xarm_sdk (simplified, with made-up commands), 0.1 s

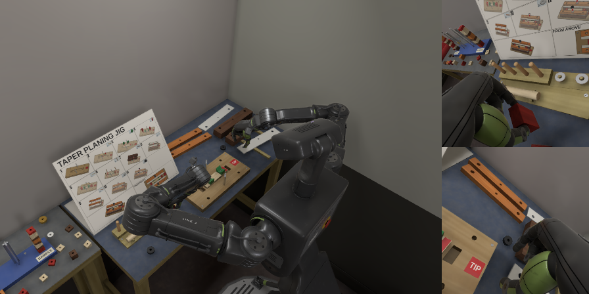R 454 -286 135, 0 -1 -100, 100 0 0, 28, tips 15 17 124, 15 76 126, 6 44 74, -10 40 66, -21 39 60. L 426 174 113, 0 0 -100, -71 -71 0, 17, tips 15 -24 124, 15 -68 125, 7 -45 63, -10 -42 56, -22 -42 51. Base. Camera -189 710 1204, 44 -58 -68, -75 -65 7
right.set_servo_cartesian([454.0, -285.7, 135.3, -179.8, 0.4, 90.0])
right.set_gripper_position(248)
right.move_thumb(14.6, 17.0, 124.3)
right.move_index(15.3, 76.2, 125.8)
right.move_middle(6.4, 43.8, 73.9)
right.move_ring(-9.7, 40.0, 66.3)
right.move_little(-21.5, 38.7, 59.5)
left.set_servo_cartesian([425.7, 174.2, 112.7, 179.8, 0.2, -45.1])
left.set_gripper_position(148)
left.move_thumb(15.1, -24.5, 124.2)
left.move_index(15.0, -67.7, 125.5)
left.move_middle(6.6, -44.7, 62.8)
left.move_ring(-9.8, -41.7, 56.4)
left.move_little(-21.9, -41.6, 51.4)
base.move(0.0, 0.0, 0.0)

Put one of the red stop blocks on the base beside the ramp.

right.set_servo_cartesian([454.2, -286.0, 135.5, -179.8, 0.4, 90.0])
right.set_gripper_position(244)
right.move_thumb(14.6, 17.1, 124.3)
right.move_index(15.2, 76.8, 125.8)
right.move_middle(6.5, 43.4, 73.4)
right.move_ring(-9.7, 40.0, 66.4)
right.move_little(-21.3, 38.8, 59.6)
left.set_servo_cartesian([431.8, 130.8, 112.8, 179.6, -0.2, -54.6])
left.set_gripper_position(12)
left.move_thumb(16.0, -38.2, 121.2)
left.move_index(16.3, -53.7, 122.3)
left.move_middle(6.6, -44.8, 62.7)
left.move_ring(-9.8, -43.6, 55.5)
left.move_little(-21.6, -41.6, 51.3)
base.move(-0.1, 0.0, 0.0)
